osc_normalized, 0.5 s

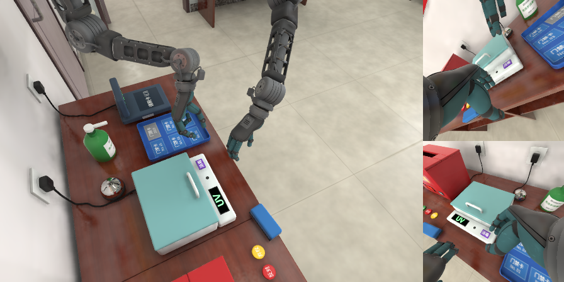R 423 103 179, 31 49 -81, 43 -84 -34, 32, tips 15 23 124, 23 70 126, 6 70 126, -10 40 66. L 480 246 107, 22 4 -98, -45 89 -7, 66, tips 15 -6 125, 21 -87 126, 4 -87 125, -12 -88 122. Base. Camera 923 51 809, -57 11 -81, 19 98 1

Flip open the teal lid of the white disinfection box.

[0.000, 0.000, 0.000, 0.000, 0.000, 0.000, 0.33, 0.000, 0.000, 0.000, 0.000, 0.000, 0.000, 0.000, 0.000, 0.000, 0.000, 0.000, 0.000, -0.003, -0.002, 0.001, 0.000, 0.000, 0.000, -0.38, 0.000, 0.000, 0.000, 0.000, 0.000, 0.000, 0.000, 0.000, 0.000, 0.000, 0.000, 0.000, 0.706, 0.180, -0.267]
